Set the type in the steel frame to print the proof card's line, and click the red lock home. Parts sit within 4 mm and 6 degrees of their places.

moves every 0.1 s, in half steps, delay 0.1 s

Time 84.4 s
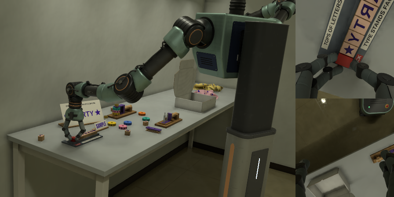C513 R630545745500600500417500445126t500425646i512574647m488574647e679458688 L419635615496600501598504478015t500517645i512480647m488490644e483561567

L502498500
hold
Lt500494498i500510497
L502500498t500498499i500503499
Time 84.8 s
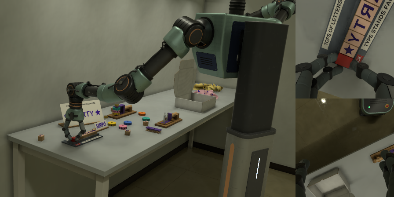C513 R630545745500600500417500445126t500425646i512574647m488574647e679458688 L419635615496600501598504478015t500517645i512480647m488490644e483561566

Lt500501500i500499500m500499500
Lt500502500i500498500m500498500
Lt500503500i500497500m500496500
L502494500t500504500i500496500m500495500
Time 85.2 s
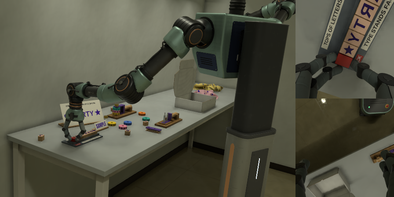C513 R630545745500600500417500445126t500425646i512574647m488574647e679458688 L419635615496600501598504478020t500519645i512477647m488488644e483562566

L502490500t500508500i500494499m500488501
L500486498i500497499m500488502
L499484496m500490502
L498480498t500502500m500494501
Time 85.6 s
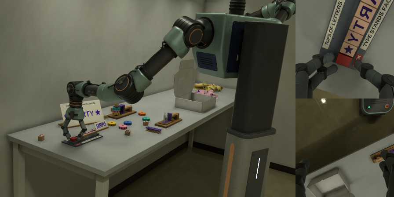C513 R630545745500600500417500445126t500425646i512574647m488574647e679458688 L419633615496600501598504478035t500527645i512473646m488476646e483561565

L494480501
L483484507500500498500
L474492511499500496500
L472498513499500496500
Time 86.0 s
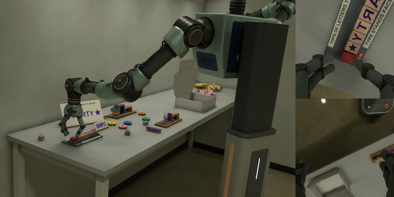C513 R630545745500600500417500445126t500425646i512574647m488574647e679458688 L416630616498600501598502478037t500527645i512473646m488474646e481559570

L478504512499500496500
L487506507
L496506501
hold
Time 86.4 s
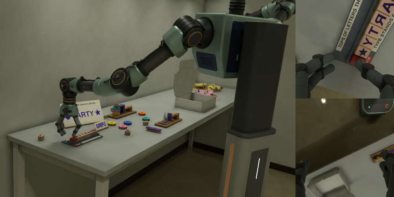C513 R630545745500600500417500445126t500425646i512574647m488574647e679458688 L412632618500600500598500478037t500527645i512473646m488474646e478556576

L502500498
hold
hold
hold
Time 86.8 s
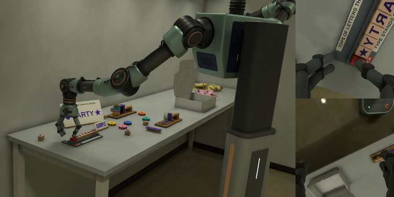C513 R630545745500600500417500445126t500425646i512574647m488574647e679458688 L412632618500600500598500478037t500527645i512473646m488474646e478557576

L502504498
L502508498
L502512498
L502518498t500501501
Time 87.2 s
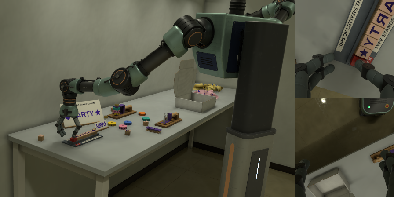C513 R630545745500600500417500445126t500425646i512574647m488574647e679458688 L413632618500600500598500478037t500527645i512473646m488474646e478556577

L500524498
L500528498
L502532498500500500500t500502502
L500534498
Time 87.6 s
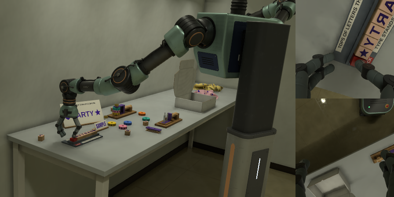C513 R631545745500600500417500445126t500425646i512574647m488574647e678458688 L413633618501600500598499478037t500527644i512473646m488474646e478555579

hold
hold
Lt500502503
hold
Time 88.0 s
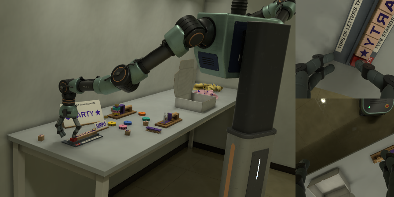C513 R631545745500600500417500445126t500425646i512574647m488574647e678458688 L412633618502600500597498478037t500528644i512473646m488474646e477554581

L496504499500500500500
L500506498501500504500t500502503
L504500501t500508502i500496500m500495500
L519466515t500515500i500487500m500487500
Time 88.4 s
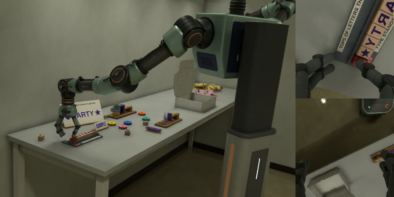C513 R630545745500600500417500445126t500425646i512574647m488574647e678458688 L412632619501600499597499478039t500529647i512473646m488473646e478555578

L529426535t500527498i500479500m500479500
L545398565t500532497i500474500m500474500
L562394594t500539495i500473500m500472500
L567402606t500544490i500473500m500473500
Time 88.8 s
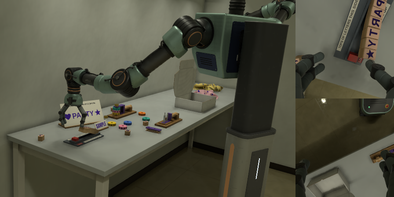C513 R630544744500600500417500445126t500425646i512574647m488574647e678458688 L420614629500600500597500477099t500562645i512446647m488446647e480558578

L556412595t500525493i500484500m500484500
L538442562t500509498i500489500m500489500
L519472527t500493505i500496500m500496500
L509490504t500489507
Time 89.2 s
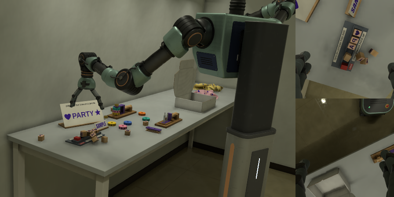C513 R630545746500600500417500445126t500425646i512574647m488574647e679458688 L428602644500600500597500477126t500585640i512426647m488426647e482558587

hold
hold
hold
Lt500499500
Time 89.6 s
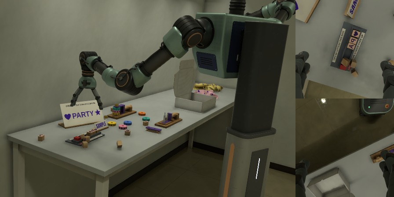C513 R630545745500600500417500445126t500425646i512574647m488574647e679458688 L429602644500600500597500478126t500576646i512426647m488426647e482558587

hold
hold
hold
hold
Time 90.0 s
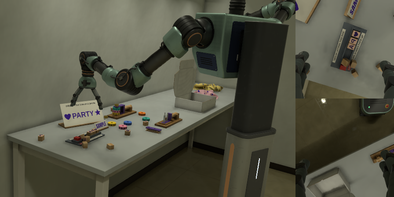C513 R630545745500600500417500445126t500425646i512574647m488574647e679458688 L429602644500600500597500478126t500575645i512426647m488426647e482558587

hold
Lt500491500i500508500m500508500
Lt500488500i500512500m500512500
Lt500489499m500511499
Lt500491499i500509499m500510499
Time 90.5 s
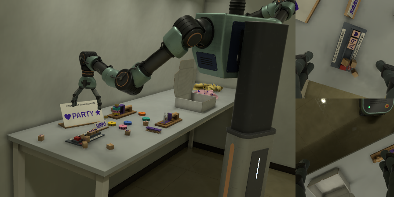C513 R630545745500600500417500445126t500425646i512574647m488574647e679458688 L429602644500600500597500478110t500564646i512437647m488437647e482558587

Lt500493500i500510500m500511500
Lt500494500i500510499m500512500
Lt500494500i500511500m500512500
Lt500493500i500511500m500512500
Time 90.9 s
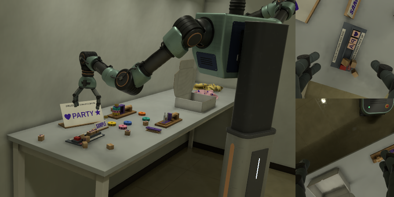C513 R630545745500600500417500445126t500425646i512574647m488574647e679458688 L429602644500600500597500478089t500556645i512449647m488451647e482558587

Lt500493500i500512500m500512500
Lt500492500i500512500m500512500
Lt500492500i500512500m500512500
Lt500491500i500512500m500512500
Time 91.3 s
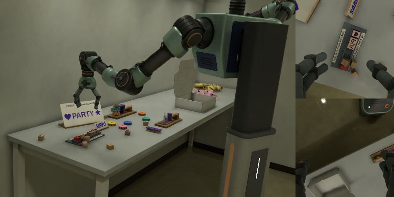C513 R630545745500600500417500445126t500425646i512574647m488574647e679458688 L429602644500600500597500478067t500547645i512462647m488464647e482558587

Lt500491500i500511500m500505500
Lt500490500i500505500m500505500
Lt500488500i500504500
Lt500496500i500501500m500501500
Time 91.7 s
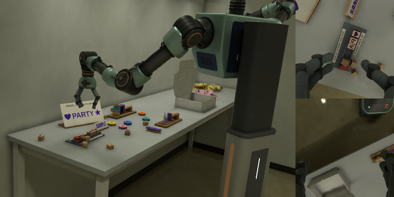C513 R630545745500600500417500445126t500425646i512574647m488574647e679458688 L429602644500600500597500478047t500535646i512471647m488472647e482558587

Lt500497499i500505499m500505499
Lt500497500i500501500m500501500
Lt500497500i500502500m500502500
Lt500493499i500504499m500504499
Lt500499500i500499500m500499500
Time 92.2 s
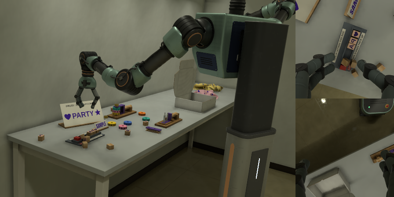C513 R630545745500600500417500445126t500425646i512574647m488574647e679458688 L429602644500600500597500478040t500531645i512474647m488474647e482558587

Lt500498500
L499500494
L498502490
L497506486
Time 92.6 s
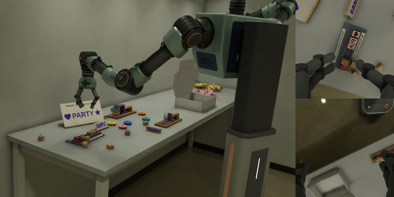C513 R630545745500600500417500445126t500425646i512574647m488574647e679458688 L428602643500600500597500478038t500528645i512474646m488473646e482558586

L496508480
L497512474
L494516469500498500500
L491520465
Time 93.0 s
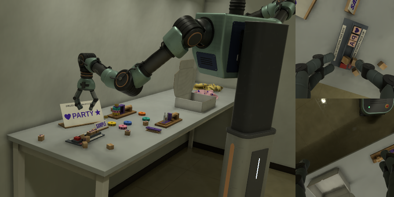C513 R630545745500600500417500445126t500425646i512574647m488574647e679458688 L427604639500600500598500478038t500528645i512473646m488473646e482559581

L491522465
L493522465
L494524467
L493524465
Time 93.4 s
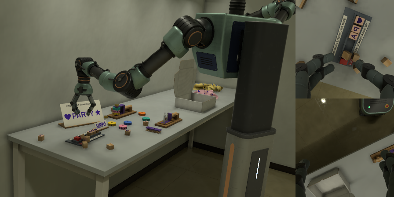C513 R630545745500600500417500445126t500425646i512574647m488574647e679458688 L426609632500600500598500479038t500528645i512473646m488473646e481559575

L491524463
L491524465500498500500
L492524467
L494524469
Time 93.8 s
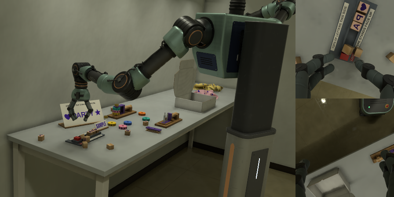C513 R630545745500600500417500445126t500425646i512574647m488574647e679458688 L424615625500600500598500479038t500528645i512473646m488473646e481559569

L495522472
L496522476
L497520482
L500518488
